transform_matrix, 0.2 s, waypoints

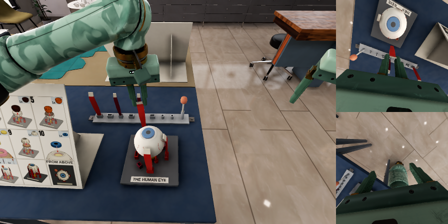R 455 -352 220, 1 -1 -100, -56 -83 0, 93. L 490 89 193, 0 1 -100, -18 98 1, 16. Base. Camera 180 2 490, 67 2 -74, 3 -100 0
right matrix: 0.826 -0.563 0.009 0.455 -0.563 -0.826 -0.006 -0.352 0.011 0.000 -1.000 0.220; gripper: 0.093
left matrix: -0.984 -0.176 -0.003 0.490 -0.176 0.984 0.010 0.089 0.001 0.011 -1.000 0.193; gripper: 0.016
base: 0.000 0.000 0.000

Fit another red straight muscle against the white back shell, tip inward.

right matrix: 0.826 -0.563 0.010 0.455 -0.563 -0.826 -0.006 -0.353 0.011 -0.001 -1.000 0.220
left matrix: -1.000 -0.019 -0.002 0.481 -0.019 1.000 0.011 0.075 0.002 0.011 -1.000 0.166; gripper: 0.010
